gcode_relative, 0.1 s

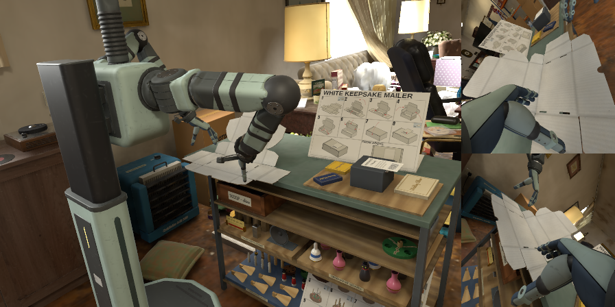R 350 -199 794, 21 20 -96, 77 57 29, 81, tips 12 -9 103, 18 88 105, 3 90 105, -11 90 102. L 452 115 815, -4 2 -100, -69 72 4, 81, tips 13 10 103, 17 -89 104, 3 -90 105, -11 -90 102. Base. Camera -503 -949 1283, 68 65 -35, 66 -74 -9

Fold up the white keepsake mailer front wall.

T1 G91 G1 X-7.0 Y5.8 Z-4.3 A1.7 B-2.4 C2.3 S80.6
T1 M100 (index) 0.1 1.2 -0.4
T2 G91 G1 X8.0 Y-5.9 Z-1.4 A-0.4 B-0.5 C-3.9 S80.6
